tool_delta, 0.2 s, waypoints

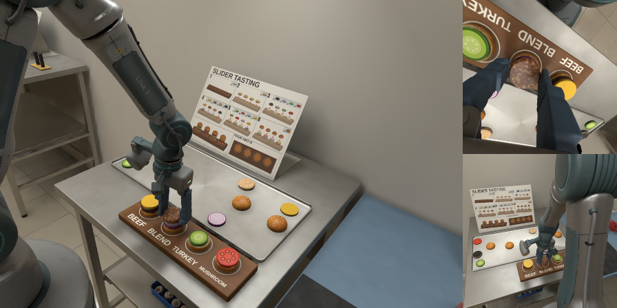R -137 580 649, -10 99 4, -90 -11 43, 52. Base. Camera 648, 3 52 85, 100 -6 0

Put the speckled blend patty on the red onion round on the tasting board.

R501498508500500500494 B500500500
